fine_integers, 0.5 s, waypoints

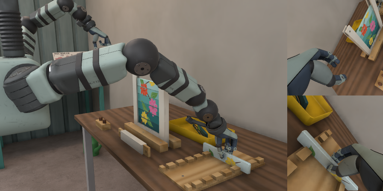R 645 -345 34, 0 -1 -100, 100 -1 0, 6, tips 12 31 105, 20 49 105, 5 49 106, -8 34 53. L 446 270 386, -1 0 -100, -94 34 1, 30, tips 13 -18 104, 20 -61 105, 5 -61 105, -8 -34 55. Base. Camera 20 -910 422, 47 86 -21, 87 -49 -3
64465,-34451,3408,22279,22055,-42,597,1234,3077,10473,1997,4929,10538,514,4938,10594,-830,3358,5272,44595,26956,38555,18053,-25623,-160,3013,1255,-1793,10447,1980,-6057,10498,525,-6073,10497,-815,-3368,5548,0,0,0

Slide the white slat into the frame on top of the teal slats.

64433,-34467,5098,22284,22057,-46,0,1350,4010,10194,1915,4557,10375,492,4481,10433,-829,3460,4890,44614,26958,38547,18050,-25618,-155,3020,1279,-1733,10410,1978,-6063,10496,521,-6079,10493,-813,-3368,5558,-1,1,3
